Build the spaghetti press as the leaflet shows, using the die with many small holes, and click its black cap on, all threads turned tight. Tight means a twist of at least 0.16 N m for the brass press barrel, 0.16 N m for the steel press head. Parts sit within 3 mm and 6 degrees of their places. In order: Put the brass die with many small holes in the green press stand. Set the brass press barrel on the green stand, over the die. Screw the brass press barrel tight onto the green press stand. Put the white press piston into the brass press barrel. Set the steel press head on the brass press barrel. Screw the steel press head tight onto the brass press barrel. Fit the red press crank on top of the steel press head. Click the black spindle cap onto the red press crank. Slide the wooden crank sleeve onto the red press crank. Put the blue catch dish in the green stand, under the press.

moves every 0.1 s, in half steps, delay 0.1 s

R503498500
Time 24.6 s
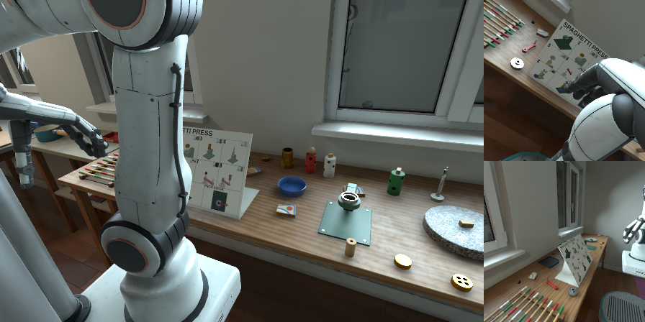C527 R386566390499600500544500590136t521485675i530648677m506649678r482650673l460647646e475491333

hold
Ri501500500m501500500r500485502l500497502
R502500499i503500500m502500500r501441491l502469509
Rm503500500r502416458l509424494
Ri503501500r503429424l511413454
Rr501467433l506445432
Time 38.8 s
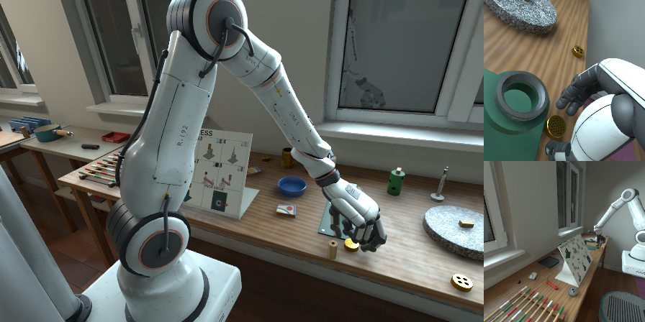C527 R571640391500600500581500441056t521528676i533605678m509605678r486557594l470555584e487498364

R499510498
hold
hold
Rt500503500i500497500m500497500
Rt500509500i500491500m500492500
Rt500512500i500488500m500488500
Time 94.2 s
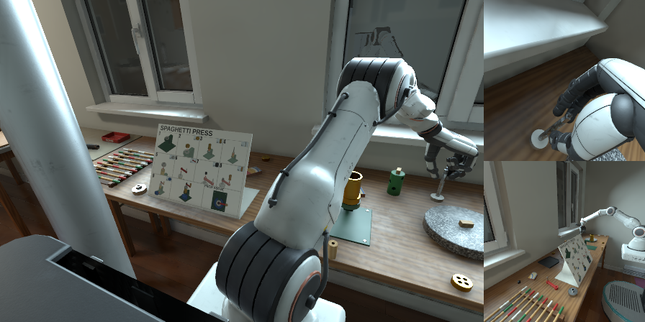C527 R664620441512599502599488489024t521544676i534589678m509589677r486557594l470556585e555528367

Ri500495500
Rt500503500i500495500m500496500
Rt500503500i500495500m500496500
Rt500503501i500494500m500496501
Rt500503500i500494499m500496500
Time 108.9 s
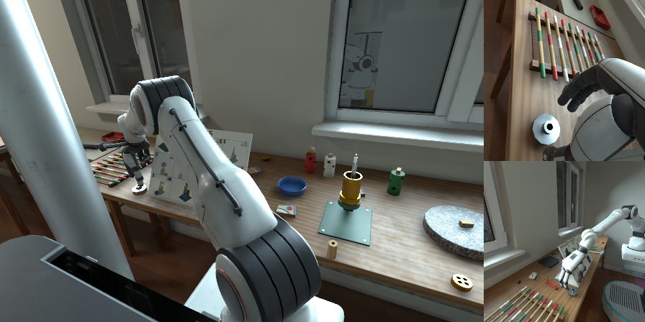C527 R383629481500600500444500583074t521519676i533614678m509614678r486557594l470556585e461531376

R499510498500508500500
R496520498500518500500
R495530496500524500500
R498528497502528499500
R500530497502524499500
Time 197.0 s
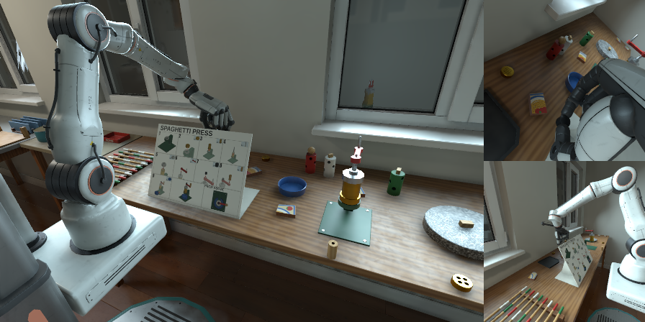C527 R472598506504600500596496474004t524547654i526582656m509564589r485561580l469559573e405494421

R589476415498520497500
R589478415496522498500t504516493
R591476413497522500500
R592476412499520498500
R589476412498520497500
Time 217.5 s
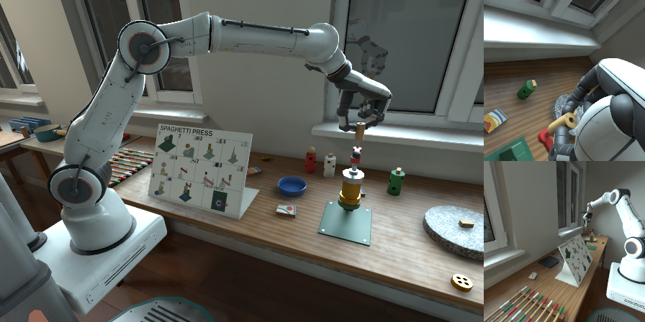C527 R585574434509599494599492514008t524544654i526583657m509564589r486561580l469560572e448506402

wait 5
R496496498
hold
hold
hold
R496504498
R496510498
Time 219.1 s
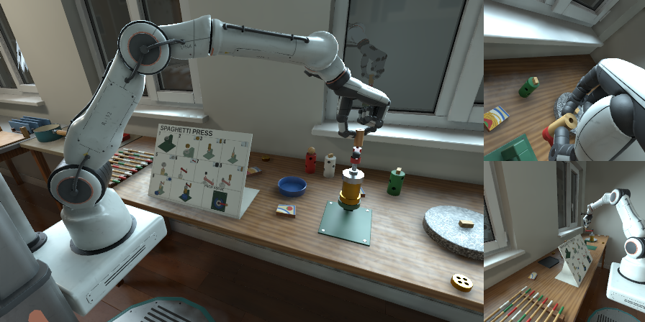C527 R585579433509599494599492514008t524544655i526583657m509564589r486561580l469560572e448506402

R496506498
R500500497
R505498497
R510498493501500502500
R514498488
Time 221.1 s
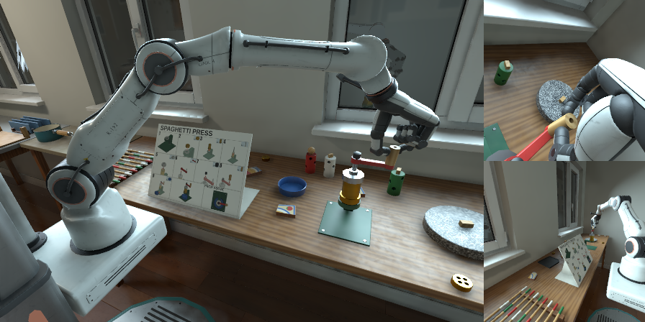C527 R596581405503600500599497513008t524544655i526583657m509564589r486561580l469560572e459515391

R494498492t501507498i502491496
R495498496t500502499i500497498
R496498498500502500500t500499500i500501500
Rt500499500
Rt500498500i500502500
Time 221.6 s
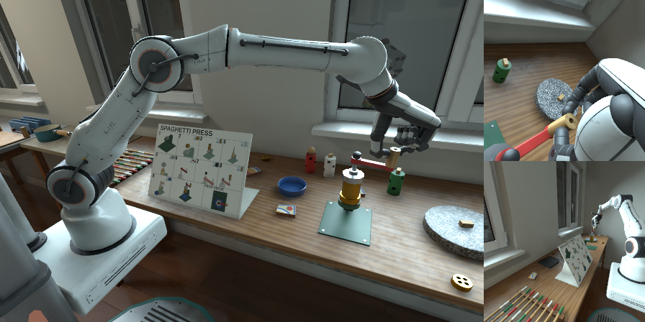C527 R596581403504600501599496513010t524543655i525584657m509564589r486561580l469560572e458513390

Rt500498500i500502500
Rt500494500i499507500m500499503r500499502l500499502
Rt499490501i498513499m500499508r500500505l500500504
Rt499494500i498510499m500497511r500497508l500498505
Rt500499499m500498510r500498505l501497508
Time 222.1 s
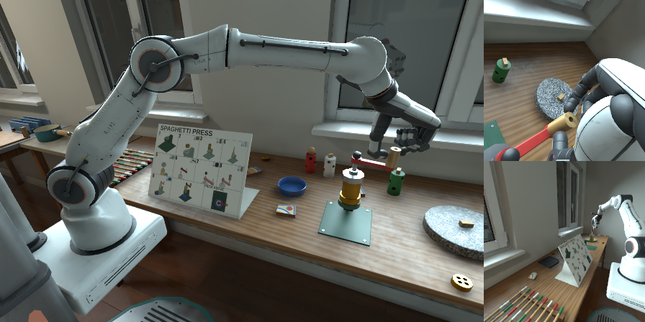C527 R596581403504600501599496513023t523534656i524595657m509563594r486561583l468559575e458513390

R497494500m500500508r500496506l501498505
R497476500t500496503i499506504m500501505r500498505
R496454501t496491513i498511514m500501503l501500502
R487438509503500500500t497488519i498516521r500500503
R472438523506498501500t500484517i499515516m500500501r500501502l500500502
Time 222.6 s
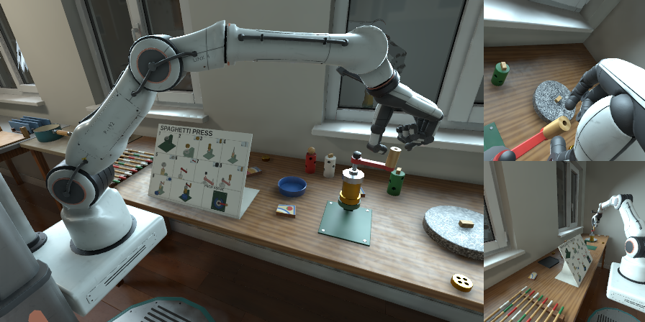C527 R595575403504600501599496513035t522528663i522606667m509562605r486556592l469557582e457513390

R450462543514498502500t502483509i500516507r500501502l500499502
R430492560523496505500t501484503i500516501
R423510567530494508500t500482501i500517500l501499501
R424514566535494507500t501481500i500517500
R423520565539494509500t499485500i500508501
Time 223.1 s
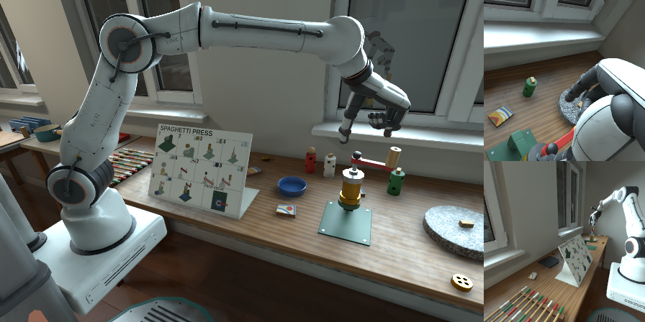C527 R579570418500598520599497516075t522502677i521634678m509562605r486557594l470556584e446504391

R423522565540494511500i500506499
R424524566540494511500
R426526565539494509500i500503499
R428524564534494510500
R431522559531494510500
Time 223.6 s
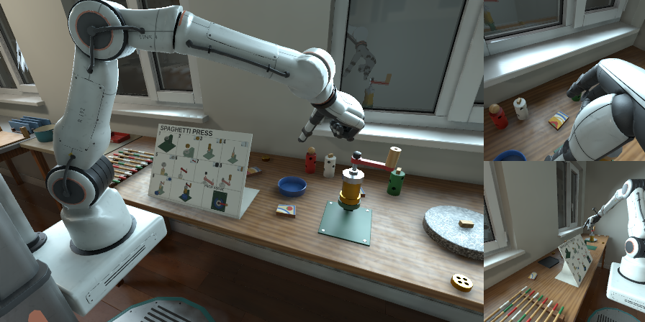C527 R559576438491585552598498521091t521490677i521643678m509562605r486557594l470556584e435497390

R443518551523496508500
R453516541516496506500
R468510530510498503500
R480506517507498503500
R489502508
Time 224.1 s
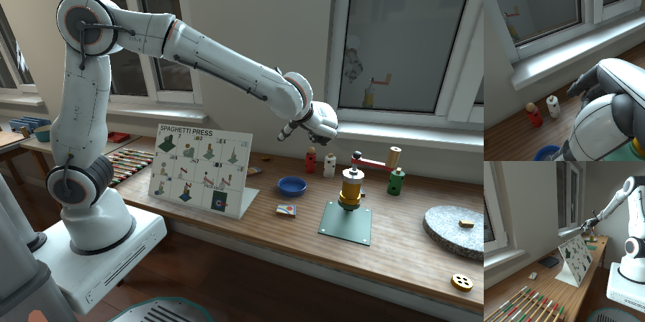C527 R546580450485575565597499523091t521490677i521643678m509562605r486557594l470556584e430495391

hold
hold
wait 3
R500498500
hold
hold
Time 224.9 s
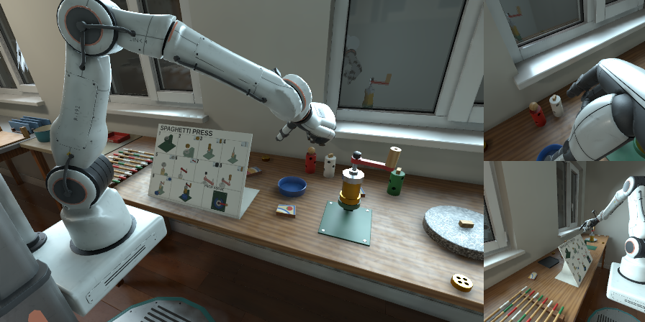C527 R545580451484574565597499524091t521490677i521643678m509562605r486557594l470556584e430495391

hold
R497502500
R497510500e500510500
R498520501e500522500
R498532501e498534501
R497540500e500540500
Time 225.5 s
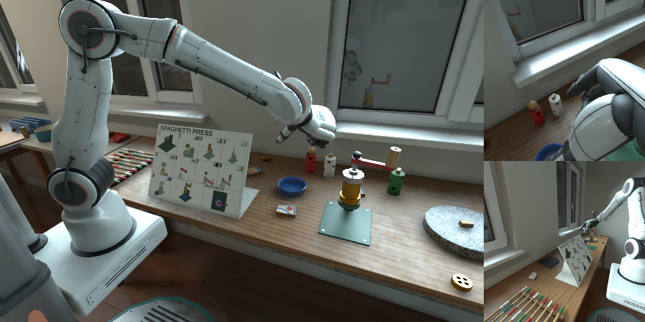C527 R545583451484574565597499524091t521490677i521643678m509562605r486557594l470556584e430497391

R497548500e503542500
R497546500e503542500
R498542501e500542500
R497540500e500542500
R497540500e500540500
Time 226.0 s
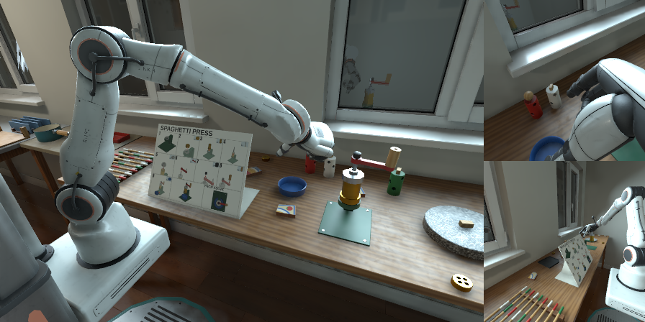C527 R545595451484574565597499524091t521490677i521643678m509562605r486557594l470556584e431509391

R499536498e500538500
R500534500e498538501
R498536501e498540501
R497540500e498542501
R497538500e497540500
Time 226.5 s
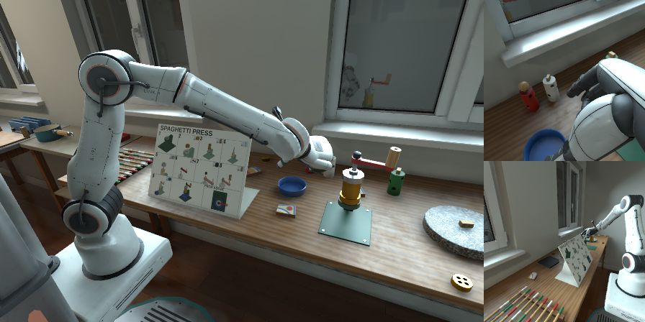C527 R546606451484574565597499524091t521490677i521643678m509562605r486557594l470556584e431520391

R497538500e498540501
R498540501e500540500
R498540501e500540500
R497536500e498540501
R497536500e497540500
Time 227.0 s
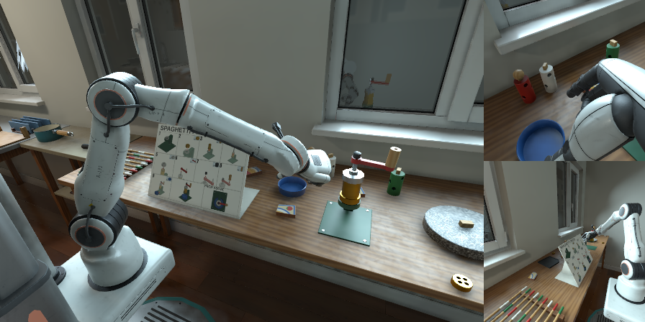C527 R545618451484574565597499524091t521490677i521643678m509562605r486557594l470556584e431531391

R499536498e498540501
R500530500e497540500
R498520501e496530501
R497508500e497514500
hold
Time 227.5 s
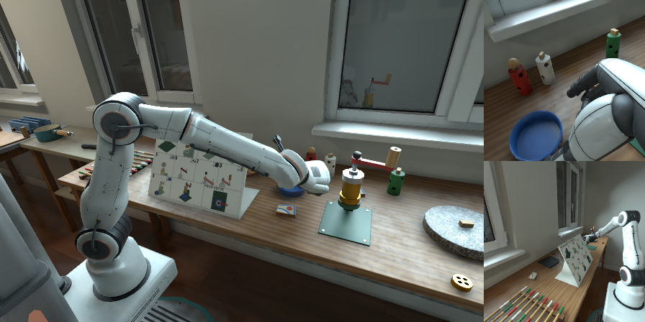C527 R545627451484574566597499524091t521490677i521643678m509562605r486557594l470556584e430542391

hold
hold
hold
R493508515
R489518530
R486532542498500501500
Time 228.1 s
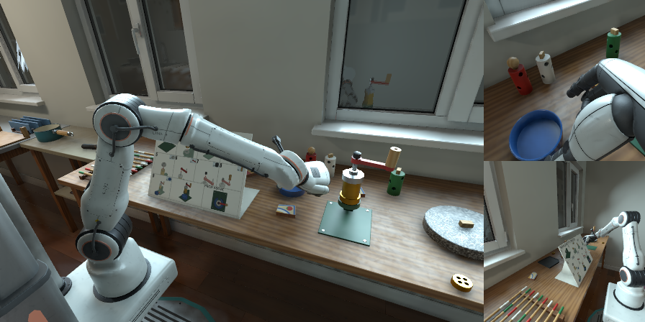C527 R545627452484574566597499524091t521490677i521643678m509562605r486557594l470556584e430542391

R485538545
R485540545
R488534535
R492526523
R493518515
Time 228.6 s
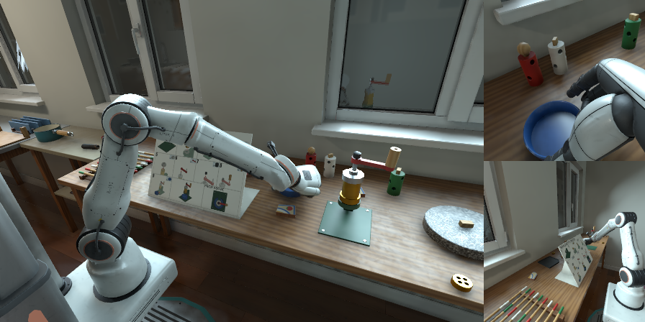C527 R542637463484574565597500524091t521490677i521643678m509562605r486557594l470556584e433543395

R496508508
hold
hold
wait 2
Rt500504500i500493501
Rt500509500i500487501
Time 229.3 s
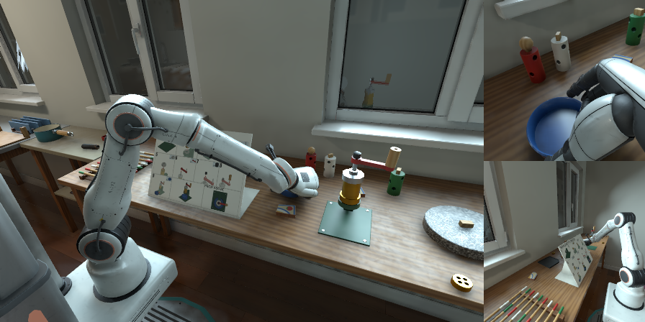C527 R541640466484574565597500524091t521490677i521643678m509562605r486557594l470556584e433543396

Rt500510500i500488500
Rt500509499i500491499
Rt500502500i500502500
Ri500500501m500500499r500500499l500500499
Rt500503501i500496501m500500495r500500496l500500496
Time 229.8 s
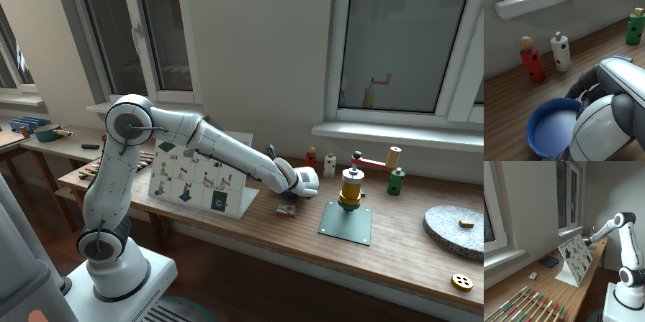C527 R541640466484574565597500524074t521501677i521631678m509562605r486557594l470556584e433543396

Rt501510501i501487501l501501496
Rt500510500m500500495r500500496l501501496
Rm500500496r500500496l501501496
Ri500492500m500500496r500500496
Rm500500496r500501496l500501497
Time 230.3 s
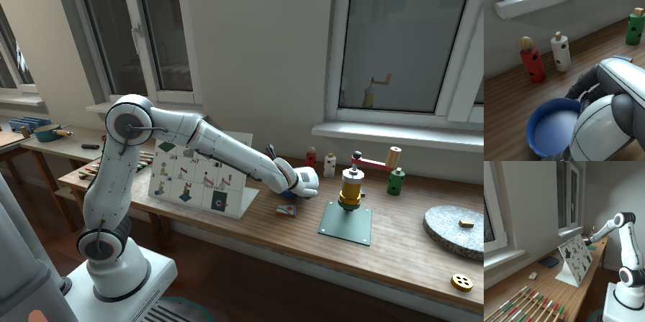C527 R541640466484574565597500524071t521503677i522628679m509562598r486557588l470557578e433543396

Rt501509501m500500496r500501496l500501497
Rm500500496r499501496l500501497
Rm500500496r499501496l500501497
R499488498m500501496
R499472498r500502498l500501498
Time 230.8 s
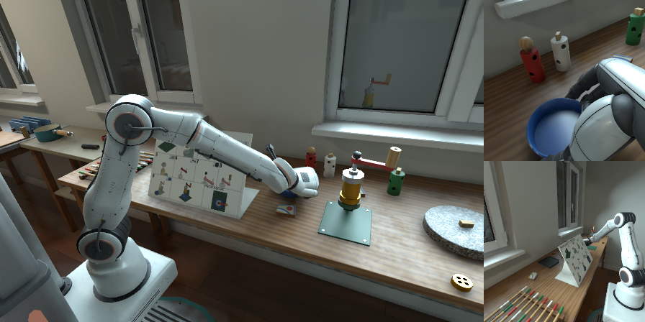C527 R541640466484574565597500524071t521503677i521628678m509562592r486558582l469558574e433543396

R496452491500502500500
R491438474500504500500m500501499r500502498
R486438449499508498500
R477454423500510500500
R473474406500512500500
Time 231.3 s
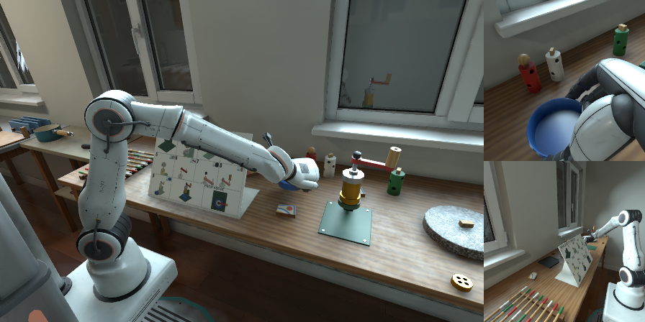C527 R539627457488574566598500519072t521503677i521628678m509564589r486560580l469559572e425540393

R471490400500512500500
R471500400498514501500
R471508400500516503500
R475514400500516503500
R480516399498516501500
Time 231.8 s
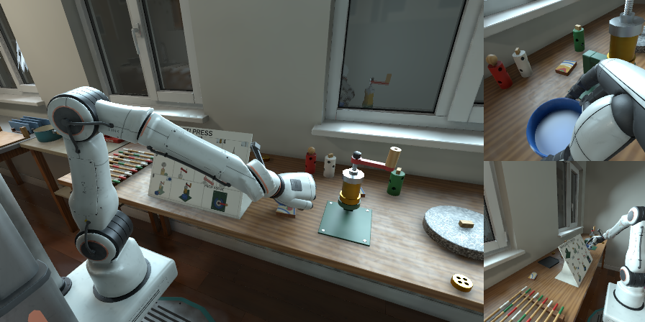C527 R532626430497574567600500504072t521503677i521628678m509564589r486561579l469559572e410536388

R492516400498516501500
R508516401498516501500
R527516407498516501500
R547516415498518501500
R567516428498516501500
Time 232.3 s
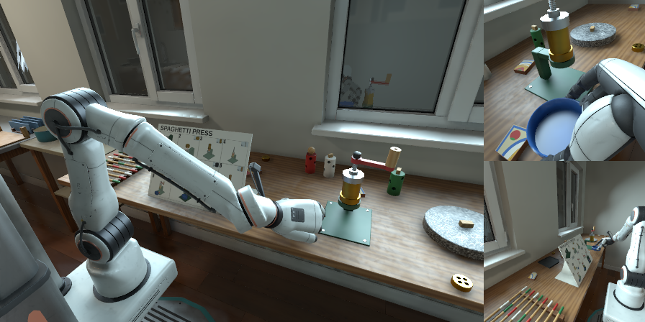C527 R536630403508574567599500488072t521503677i521628678m509564589r486561579l469559572e409536385

R581514442497516500500
R585512457499516498500
R584510470499514498500
R577508477499512498500
R566504485499508498500
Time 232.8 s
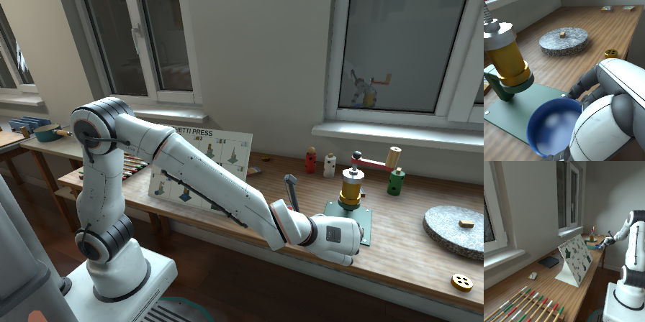C527 R558634390516574565597501476072t521503677i521628678m509564589r486561579l469559572e426541379

R546502489498506497500
R530500494
R516500498499504498500
hold
hold
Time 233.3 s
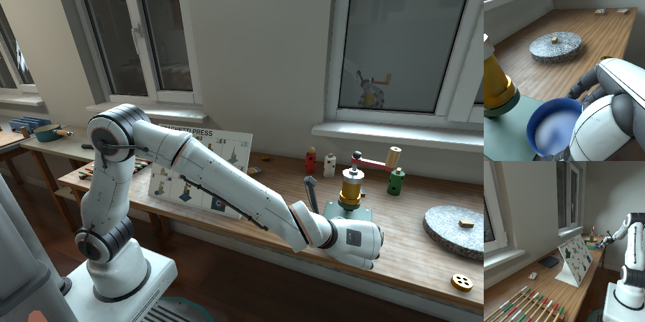C527 R568635388518575564596500472072t521503677i521628678m509564589r486561579l469559572e434544378

hold
hold
hold
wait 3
R503498515
R509498530
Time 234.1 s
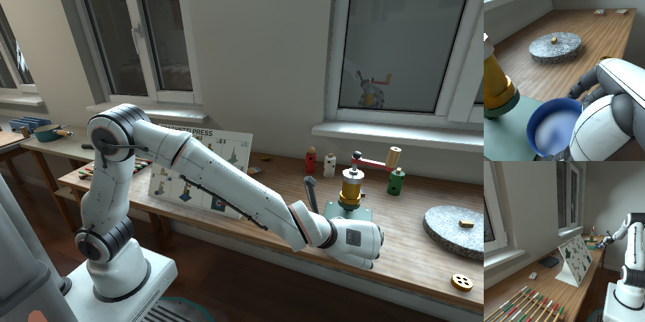C527 R568635388519575564596500472072t521503677i521628678m509564589r486561579l469559572e434544378

R511500543
R513502550502500499500
R515502556503500500500
R515502556
R513502552
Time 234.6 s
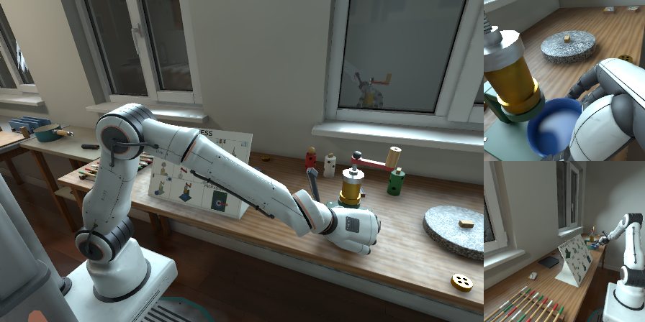C527 R572636401518574565596501472072t521503677i521628678m509564589r486561579l469559572e436545381

R512502548
R509504537
R507506527
R503508515
R501508504
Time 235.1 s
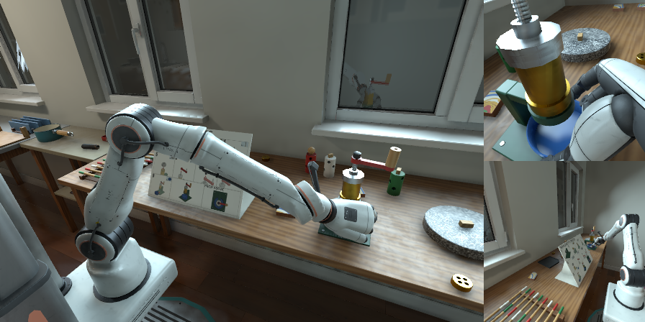C527 R575638412518574565596501472072t521503677i521628678m509564589r486561579l469559572e439546385

R497504500
hold
Rt499508501
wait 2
Rt499510500i501491500
hold
R498498501
R498496501
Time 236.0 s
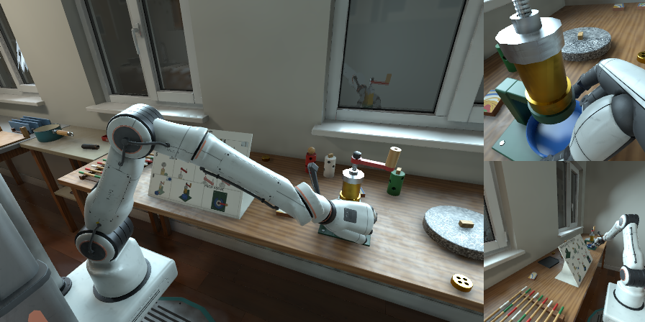C527 R575639412519574565596501472071t522503677i522627678m509564589r486561579l469559572e440547385

R497496500
R495496496
R495498496
R497500500t500507501i500493501
Rt500502500i500498500
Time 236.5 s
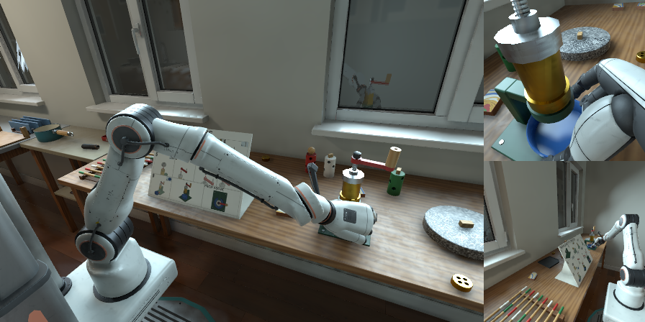C527 R575639411519574565596501472071t521503677i522627678m509564589r486561579l469559572e439546384

Rt500499500i500501500
Rt500499500i500501500
Rt500498500i500502500
Rt500498500i500502500
Rt500495500i500507500m500499502r500499502l500499502
Rt500490500i500511500m500499508r500496504
Rt500493500m500497510r500498508l501497507
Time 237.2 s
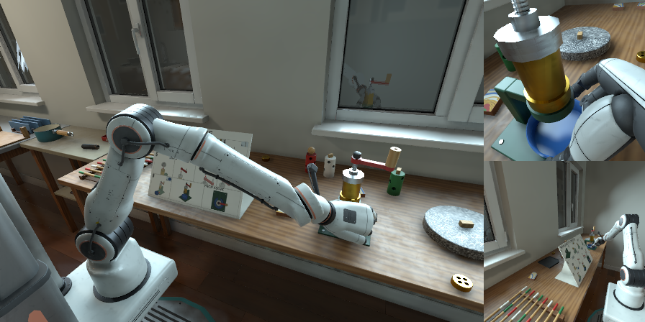C527 R575639412519574565596501472080t521497677i522634678m509563590r486560581l469559573e440547384

Rm500498510r500499506l501499504
R498498497m500500508r500500504l501498508
R495494486r500500503
R489490471m500501503r500500503l501499506
R484488453r500500503
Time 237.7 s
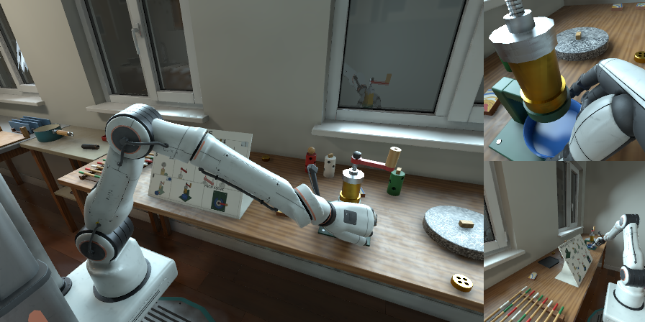C527 R574639409519574565596501472088t521492677i522641678m509562604r486558589l469556582e439546384

R479486439m500500501r500500503
R478476427501500502500r500500503
R477460426
R479444436
R484438453
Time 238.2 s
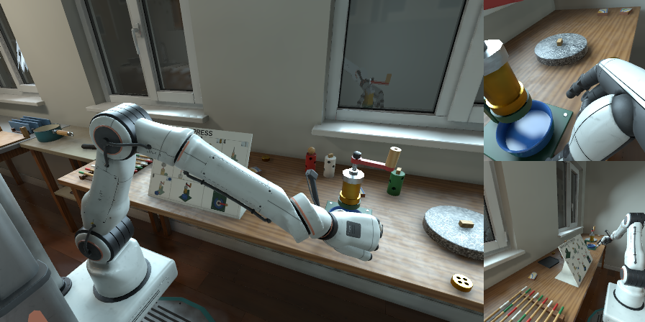C527 R569631391519573565596501471088t521492677i522641678m509562605r486558593l470556585e434544379

R490442468
R495450479
R495464486
R495476493
R497488500
